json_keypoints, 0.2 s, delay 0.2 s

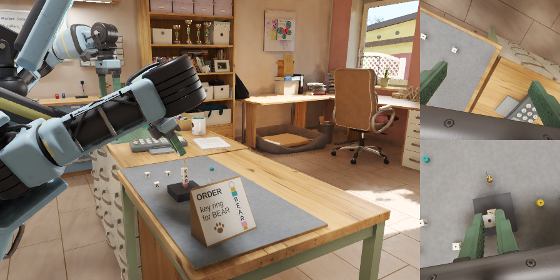R 523 -139 157, 49 -10 -87, -18 -98 1, 15. L 458 196 307, 0 0 -100, 0 100 0, 110. Base. Camera -3 -913 425, 62 74 -25, 77 -64 -1
{"right": {"points": [464.2, -127.4, 261.2, 526.0, -121.7, 157.0, 519.7, -156.6, 157.4]}, "left": {"points": [457.9, 196.3, 426.9, 457.9, 261.3, 306.9, 457.9, 131.3, 306.9]}, "base": [0.0, 0.0, 0.000]}

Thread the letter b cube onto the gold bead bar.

{"right": {"points": [475.2, -130.1, 254.9, 536.4, -127.3, 150.7, 531.2, -156.4, 151.0]}, "left": {"points": [458.0, 196.1, 427.0, 458.0, 261.1, 307.0, 458.0, 131.1, 307.0]}, "base": [-0.1, 0.0, 0.000]}
